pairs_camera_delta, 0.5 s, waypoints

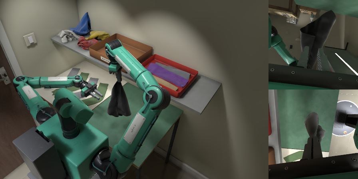R -86 -58 1186, 10 78 62, -39 60 -70, 2. L -240 50 1398, 80 52 -30, 58 -52 63, 22. Base. Camera 1960, 3 -75 -66

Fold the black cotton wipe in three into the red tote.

R: position x=+4 y=-3 z=+4 rotation rx=+0.6 ry=-10.5 rz=-9.8 grip=-2 | L: position x=+6 y=+9 z=-3 rotation rx=-0.1 ry=+0.3 rz=+0.3 | base forward=+0 left=+0 turn_left=+0.0
